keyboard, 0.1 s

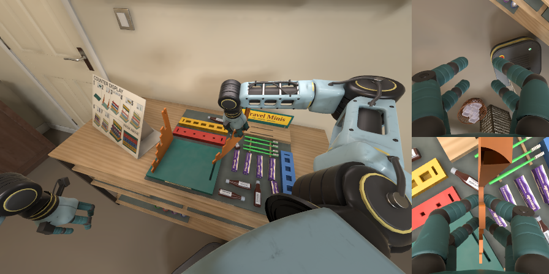R 131 450 441, 27 93 24, 71 -2 -71, 0, tips 19 -7 130, 19 9 131, -19 8 131, -19 -7 130. L -389 515 110, 0 100 -2, 97 1 25, 31, tips 19 23 131, 19 -24 131, -19 -24 131, -19 24 131. Base. Head -33 48. Camera 622, 0 74 67, 100 0 0

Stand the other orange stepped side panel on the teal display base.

R> a14 f1 s8 q4
